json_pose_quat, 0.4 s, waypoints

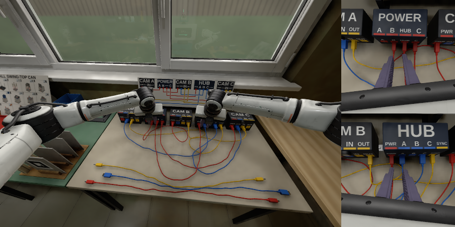R 623 -147 94, 39 -6 -92, -16 -99 0, 23. L 623 157 93, 39 7 -92, 18 -98 0, 23. Base. Camera 154 7 567, 76 7 -65, 9 -100 0
{"right": {"position": [0.623, -0.147, 0.094], "rotation": [0.015, 0.976, -0.080, 0.200], "gripper": 0.023}, "left": {"position": [0.623, 0.157, 0.093], "rotation": [0.018, -0.975, -0.089, -0.202], "gripper": 0.023}, "base": [0.000, 0.000, 0.000]}

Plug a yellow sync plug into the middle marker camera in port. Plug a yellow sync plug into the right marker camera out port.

{"right": {"position": [0.537, -0.213, 0.098], "rotation": [0.058, 0.940, -0.279, 0.189]}, "left": {"position": [0.540, 0.220, 0.097], "rotation": [0.065, -0.931, -0.307, -0.187]}}
